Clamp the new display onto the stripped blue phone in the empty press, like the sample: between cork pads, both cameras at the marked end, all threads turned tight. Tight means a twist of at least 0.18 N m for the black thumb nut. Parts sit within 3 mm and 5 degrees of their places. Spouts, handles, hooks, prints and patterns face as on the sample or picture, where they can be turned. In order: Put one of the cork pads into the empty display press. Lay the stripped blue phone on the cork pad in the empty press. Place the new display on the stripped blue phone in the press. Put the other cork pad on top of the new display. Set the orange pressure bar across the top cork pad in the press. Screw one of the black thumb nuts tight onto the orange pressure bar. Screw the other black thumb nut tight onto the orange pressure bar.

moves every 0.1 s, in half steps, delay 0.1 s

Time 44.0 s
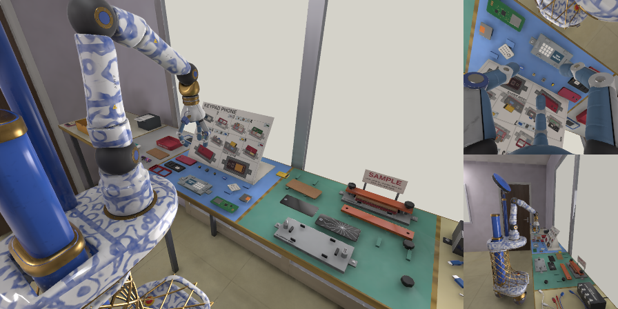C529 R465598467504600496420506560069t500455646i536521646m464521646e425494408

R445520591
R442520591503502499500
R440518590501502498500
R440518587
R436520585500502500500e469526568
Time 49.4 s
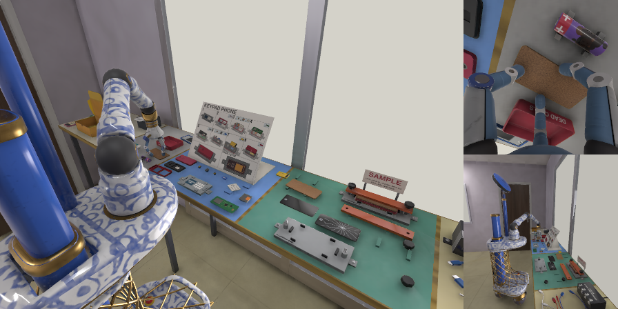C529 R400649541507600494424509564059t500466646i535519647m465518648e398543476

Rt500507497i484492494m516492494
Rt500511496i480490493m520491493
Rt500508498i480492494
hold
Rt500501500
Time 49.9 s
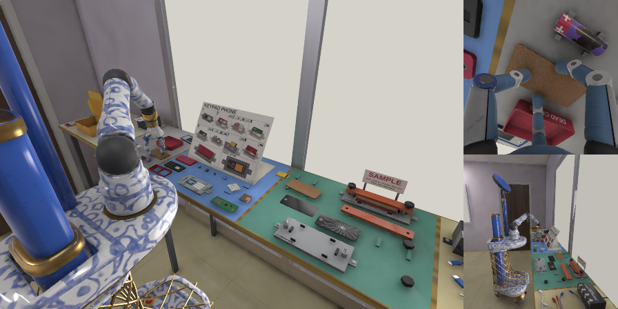C529 R400649541507600494424509564050t500475643i535512646m465513646e398543476

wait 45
Rt500498501i483498496m518497496
R500498500t500496501i485499496m516498496
R500496500t500496501i486500497m515499497
R500488500t500496501i487500497m514499497
R501480498i487501498m513500497
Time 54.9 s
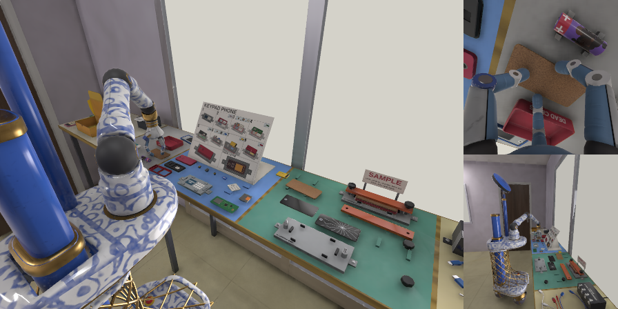C529 R400648541507600494424509564052t500472644i535512646m465513646e398542476

R502462497t500498501i488501498
R506446492m512500498
R519434482t500499500
R535436468
R556450448i489499498
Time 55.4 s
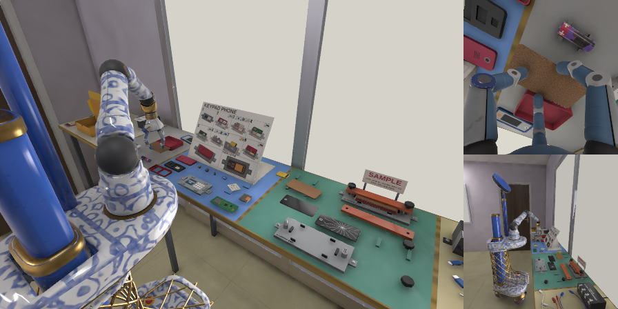C529 R403636538507600495424509564055t500470645i535514646m465515647e400534472

R573470433
R583486425
R581496424e531454463
R582500423t500499500e530460465
R584500424m511498497e534464467
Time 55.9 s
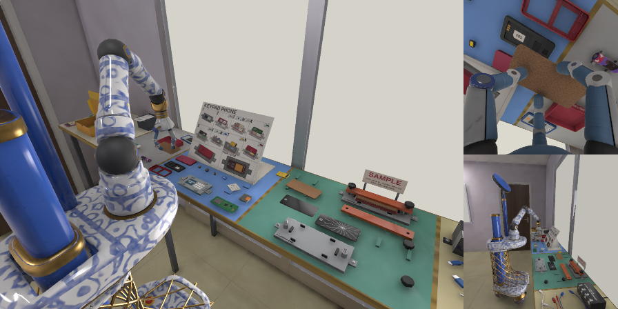C529 R423630520507600495424508564055t500469645i535514646m465515647e408518461

R585498422e535468468
R582498423
R582500423497498498500
R584500424
R583500425
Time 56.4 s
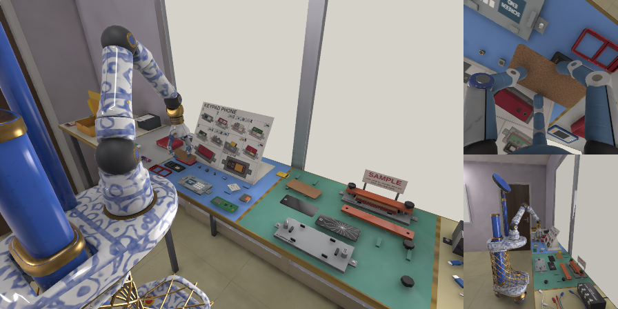C529 R446630499508600494423509563055t500468645i535514647m465515646e418509452

R582498423
R582498423
R581500424
R581500424
R581500424498498499500e534494482
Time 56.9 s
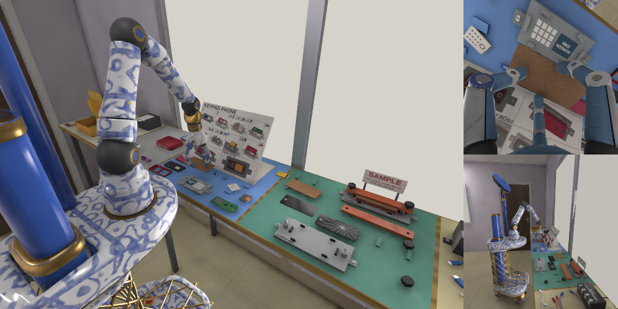C529 R468630479508600494423510563055t500468645i535514647m465515646e430504443

R581500424e534498482
R584500424
R585498422
R584498424497500498500
R584500424
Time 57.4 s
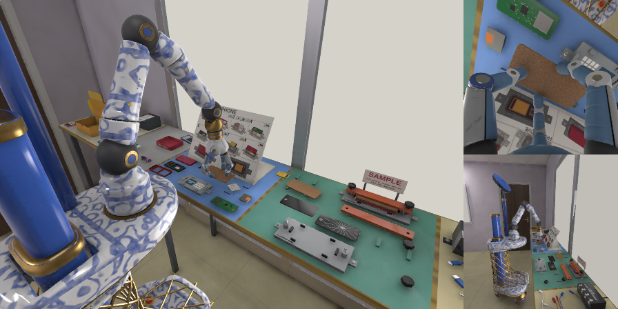C529 R490630458508600494423510563055t500468645i535514647m465515646e441504437

R582500423
R582500423
R582500423499498497500
R583500425
R584498424e548518482
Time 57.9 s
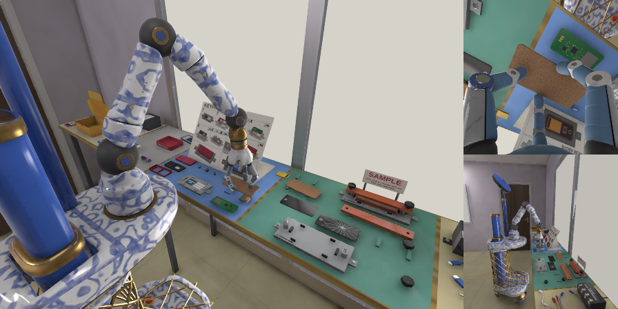C529 R513630437509599493422511562055t500468645i535514647m465515646e454506431

R581500424
R581500424
R584498424
R583498425499498497500
R583500425
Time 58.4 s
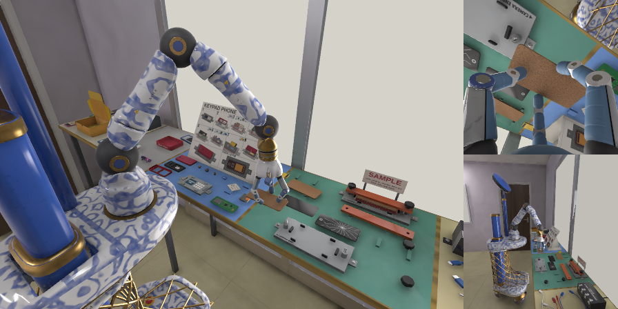C529 R535630417509599493422511562055t500468645i535514647m465515646e468512423

R581500424
R580500426498500499500
R576500428e549542473
R565502442
R548504457499500497500
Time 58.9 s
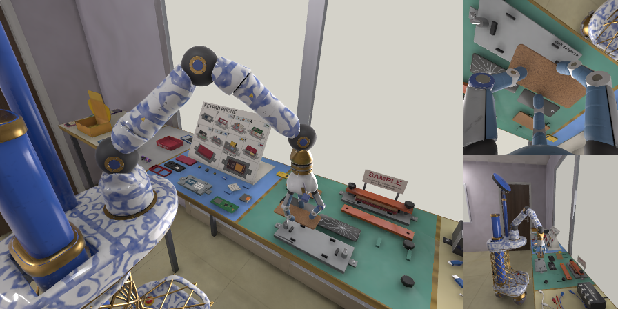C529 R557630397509599492422512561055t500468645i535514647m465515646e483522414

R527508474
R512512489
R504512498
R500510500
hold
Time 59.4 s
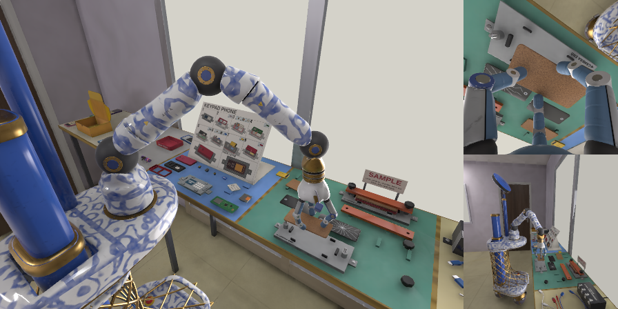C529 R562633392510599492422513561055t500468645i535514647m465515646e488527411

hold
hold
hold
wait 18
R509500489
R517502478501500503500
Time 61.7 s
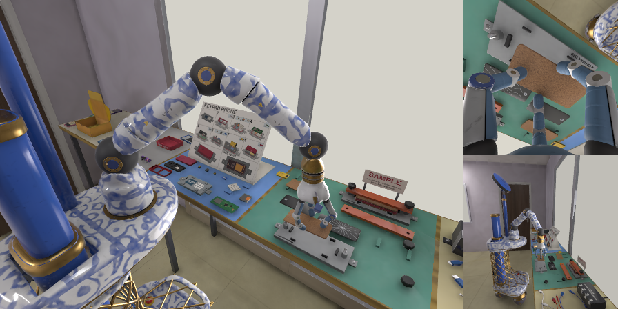C529 R562633392510599492422513561055t500468645i535514647m465515646e488527411

R522512471
R523522472502500504500
R515530481
R507532490
R501524498
